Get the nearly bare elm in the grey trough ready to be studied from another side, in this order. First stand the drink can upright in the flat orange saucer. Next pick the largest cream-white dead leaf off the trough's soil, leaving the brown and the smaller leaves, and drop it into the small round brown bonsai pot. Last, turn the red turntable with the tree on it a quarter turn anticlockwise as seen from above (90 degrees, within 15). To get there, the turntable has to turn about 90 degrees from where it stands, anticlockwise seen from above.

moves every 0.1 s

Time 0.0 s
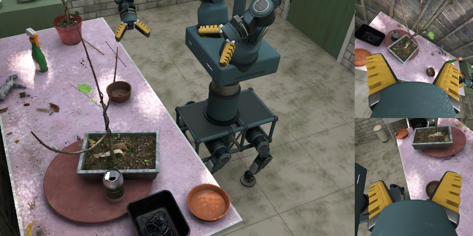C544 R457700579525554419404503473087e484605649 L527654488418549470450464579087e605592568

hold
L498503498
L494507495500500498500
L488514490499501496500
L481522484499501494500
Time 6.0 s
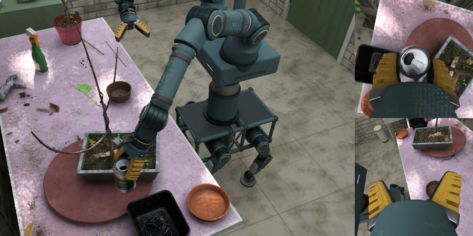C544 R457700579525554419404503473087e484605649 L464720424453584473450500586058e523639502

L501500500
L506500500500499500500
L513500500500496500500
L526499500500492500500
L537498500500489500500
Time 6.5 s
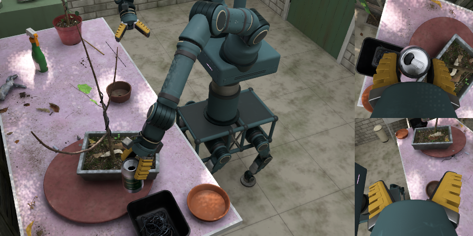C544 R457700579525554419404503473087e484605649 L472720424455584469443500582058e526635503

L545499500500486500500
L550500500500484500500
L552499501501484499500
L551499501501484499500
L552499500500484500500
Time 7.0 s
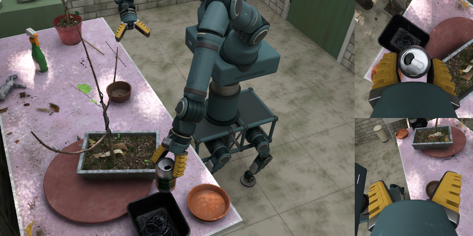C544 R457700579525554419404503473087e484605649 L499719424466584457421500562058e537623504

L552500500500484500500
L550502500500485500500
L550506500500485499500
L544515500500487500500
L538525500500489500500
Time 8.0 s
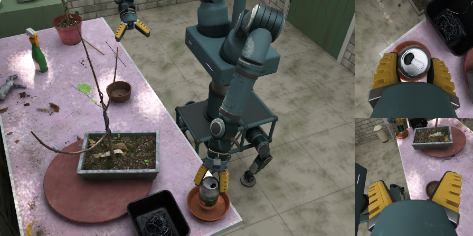C544 R457700579525554419404503473087e484605649 L532744424482584449406500534058e567631489

L501517500500500500523
L500508501
hold
hold
L500501500
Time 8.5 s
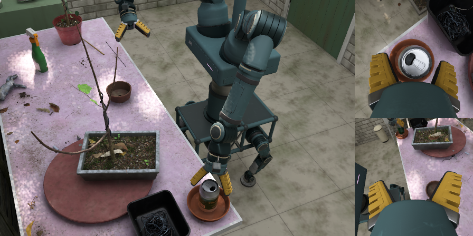C544 R457700579525554419404503473087e484605649 L532747425482584449406500534080e568635487

hold
hold
hold
L501494502
L501486505
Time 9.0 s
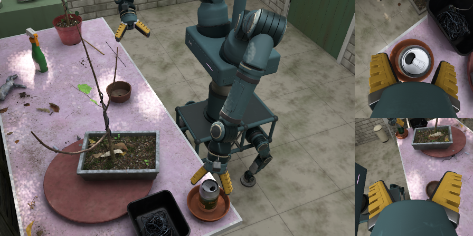C544 R457700579525554419404503473087e484605649 L532745425482584449406500534080e568634487

L502475509
L502466513500501501494
L493465519499506501500
L482472523499512502489
L472483523498516503500
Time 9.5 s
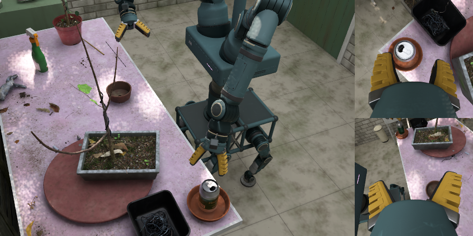C544 R457700579525554419404503473087e484605649 L527729435473583450411499545071e571621496

L467494522498517503492
L466499520498517503500
L464499521497518503493
L465499521497518503500
L466499521498518504492
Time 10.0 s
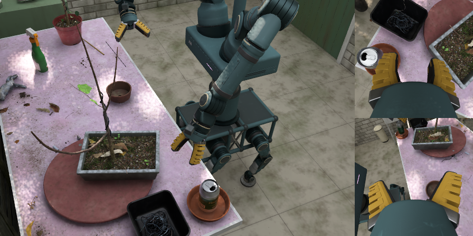C544 R457700579525554419404503473087e484605649 L508728446454578458431497572056e575623494

L465499521498518504500
L466499520497518503492
L465498521497518503500
L465498521498518504493
L466500520498518504500
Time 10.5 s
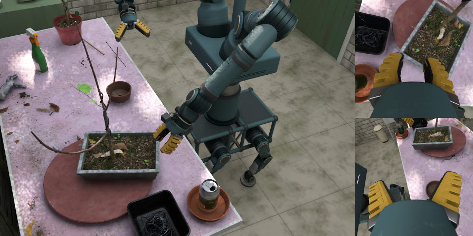C544 R457700579524554419404503473087e484605649 L489728457437573473458498591042e575630490

L466502520497517503493
L461507519497516503500
L460514516498514503497
L463521510499509502500
L470524504500505501500
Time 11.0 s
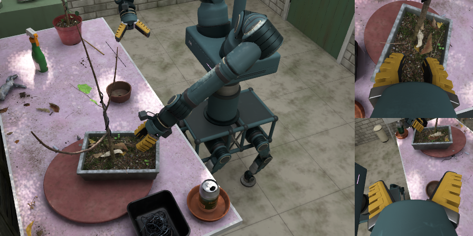C544 R457700579524554419404503473087e484605649 L469735465429570487482500598037e566642484

L478520502
L487514501
L495506500
hold
hold
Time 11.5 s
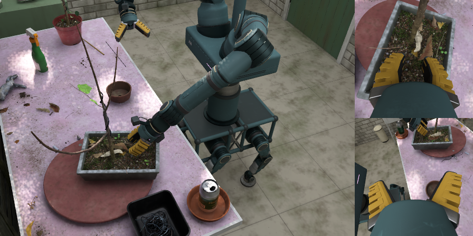C544 R457700579524554419404503473087e484605649 L464740465429569488483500598037e560648482

L500500500
L500500500500500500491
L499501500499501501500
L498502499499503503500
L496503497499506505500
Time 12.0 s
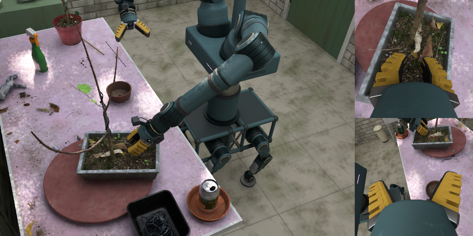C544 R457700579525554419404503473087e484605649 L464740465427567489486500599030e561651481

L495504496498508507500
L495504496497509509500
L495504497497509509500
L495504496497509509500
L493505496498508508500
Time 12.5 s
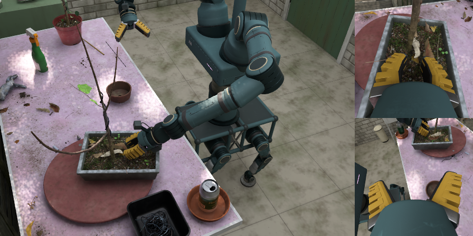C544 R457700579525554419404503473087e484605649 L461743463416555499502505600030e571669476

L492507497498506507500
L491507499498503505500
L492505502499500503500
L492502503500497501500
L493501504500497500500
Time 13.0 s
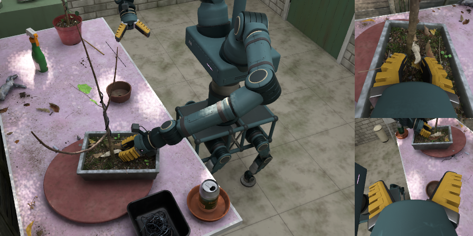C544 R457700579524554419404503473087e484605649 L456745463413550500503507600030e572680476

L494501503500497500500
L496501502
hold
hold
hold
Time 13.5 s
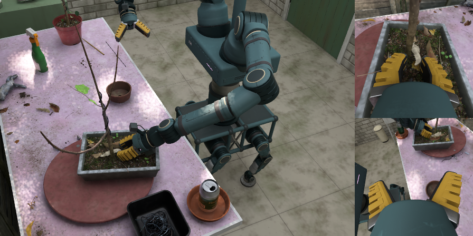C544 R457700579524554419404503473087e484605649 L455745464413550498502507600030e570679476

hold
hold
hold
R499503494501502500497
R497508487501504500488
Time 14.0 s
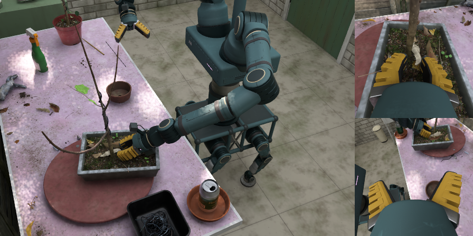C544 R456701577523554419403503475087e484605648 L455745464413550498501507600030e570679476

R494514476502508500500
R491520466504512500481
R490525458505515500500
R489527454505516500487
R488527454505516500500
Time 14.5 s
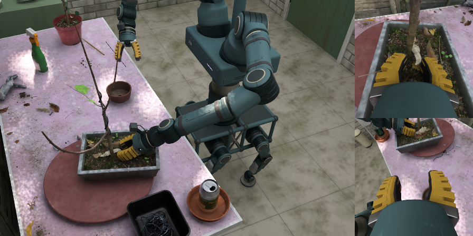C544 R451713557504560420400505498055e478612636 L455745464413550498501507600030e570679476

R488527454505517500486e493519459
R489527455505517500500e499519453
R489527454505517500486e505520447
R488527453505517500500e512522443 L500500500
R488526454504516500486e519523441
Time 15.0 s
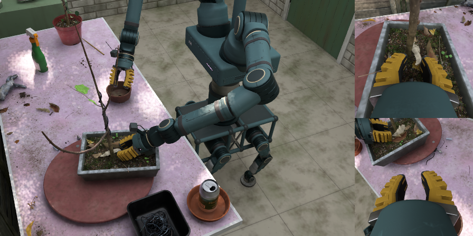C544 R446728532482567428404505528028e478623611 L455745464413550498501507600030e570679476

R488527454504516500500e524526441
R488527454505517500487
R488527454505517500500e533535443
R489527454505516500489e535541446
R490529461504513501500e529544457
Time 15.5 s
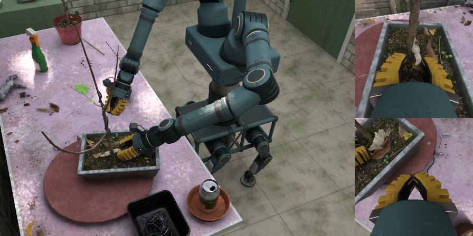C544 R440743508464574442416502555000e492641582 L455745464413550498501507600030e570679476

R491532469503511501500e518547468
R492533478501507501500e509544479
R493532485500504501500e503540487
R494526492e501530493
R497517496
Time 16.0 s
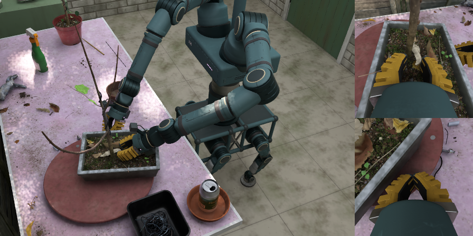C544 R436759499458574448422500562000e495663572 L455745464413550498501507600030e570679476

R499508498
R499503499500500500500
hold
hold
hold
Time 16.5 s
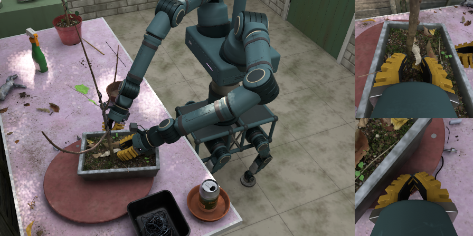C544 R436760498458574448422500562000e495666571 L455745464413550498502507600030e570679476

R500501500
R500502500
R500502500
R500502500
R500502500
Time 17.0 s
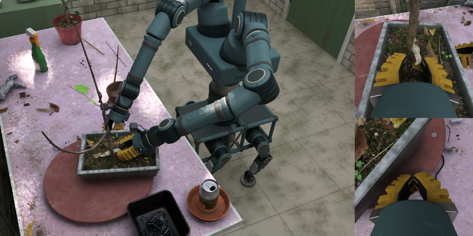C544 R436761498458574448422500562000e495666571 L455745464413550498501507600030e570679476

R500502500
R500502500
hold
hold
L499500500
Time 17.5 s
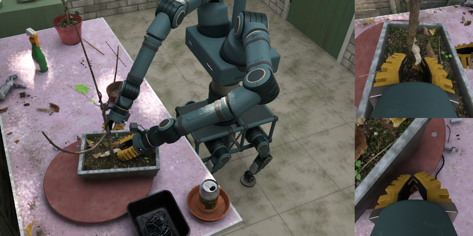C544 R436761498458574447422500562000e495667571 L455745464413550498501507600030e570679476

L499500501500498500500
L498500502501497500500
R500503500 L496500503501495500500
L496501503501494500500
R500502500 L496501502501493500500
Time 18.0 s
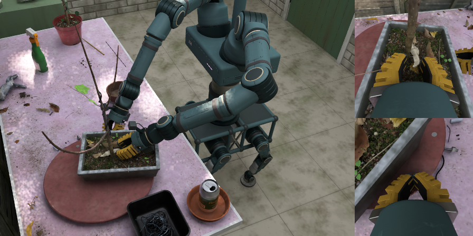C544 R436761498458574447422500562000e495667571 L454745465414550492493505600030e569678476

Re500501500 L497501501502492500500e492493501
R500503500 L497501502502492500500
L497501501501492500500
L497501501501492500500
L497500501501492500500
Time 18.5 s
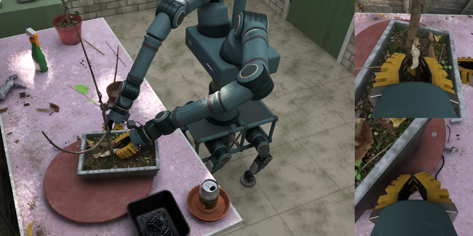C544 R436761498458574447422500562000e495667571 L452745466416550480479502598030e565676476

R500502500 L497500501501493500500
L497500501501493500500
L498501500501493500500
R500503500 L498501500501494500500
L498501500501496500500
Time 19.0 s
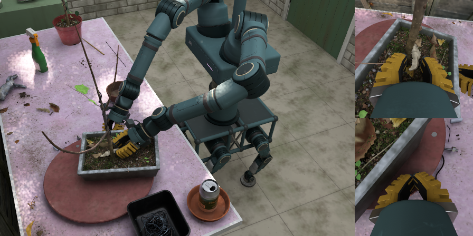C544 R436761498458574447422500562000e495667571 L451745466418550471467500594030e562675477

L499500500501498500493
L500500500502500501500
R500502500 L500500500503501501489
L500501500503501501500
L500501500503501501500
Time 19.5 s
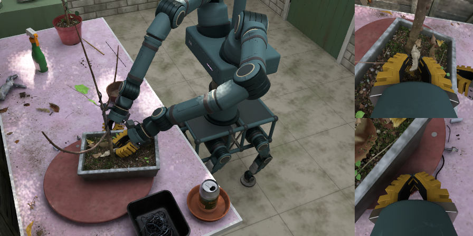C544 R436761498458574448422500562000e495667571 L451745466418550473467496594021e562675477

R500503500 L500502500503501501500
hold
hold
R500502500
hold
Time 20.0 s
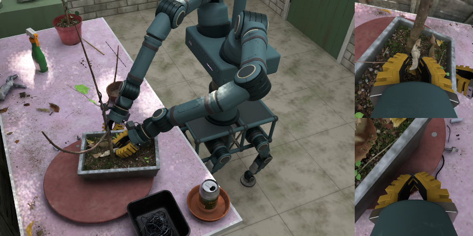C544 R436761498458574448422500562000e495667571 L451746466417550475468494594021e563676477

R500503500
L500501500501500500492
hold
R500502500 L499501500500500500488
L499501500
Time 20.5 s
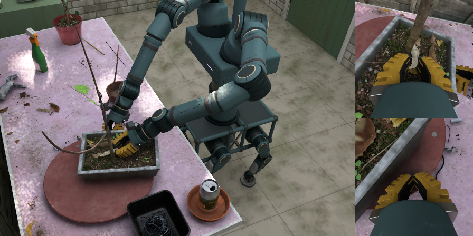C544 R436761498458574448422500562000e495667571 L451746467417550475468493594017e563677477

R500503500
hold
L500500500
L500498500500500500495
R500502500 L500494500
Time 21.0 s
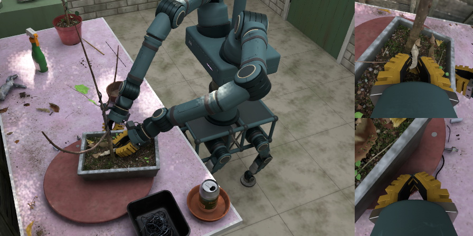C544 R436761498458574447422500562000e495667571 L451745467417550475468493594015e563676477

L501491501
L501490502
R500503500 L503490503
L504491504
L503493502
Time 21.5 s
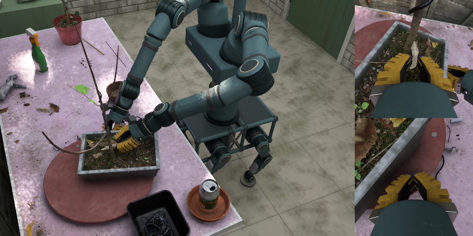C544 R436761498458574447422500562000e495667571 L452740468417550475468493594014e564671477

R500502500 L501495501
hold
R500503500
hold
L500501500
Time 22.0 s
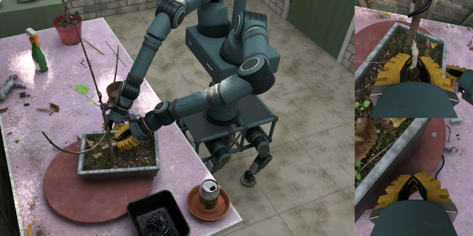C544 R436761498458574447422500562000e495667571 L453739468417550475468493594013e565670477

hold
R500502500
hold
hold
R500500500 L502498502
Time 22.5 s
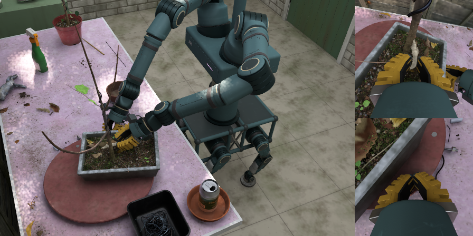C544 R436761498458574448422500562000e495667571 L453739468417550475468493594013e565670477

R500496500 L505495505
R501486502 L508492507
R503478506 L509491508
R508476520501501500500 L509490509
R512477534501502499500 L509490511
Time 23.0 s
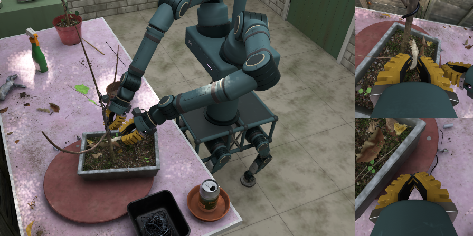C544 R437754502458575448422500563000e498657571 L456736472417550475468493594013e568666477

R515478543501503499500 L508489518500501499500
R516481547502503499500 L506489526500502497500
R516483547502503499500 L500493536500503495500
R515483547502503498500 L494498544501504493500
R514483548502503498500 L491501548501504491500
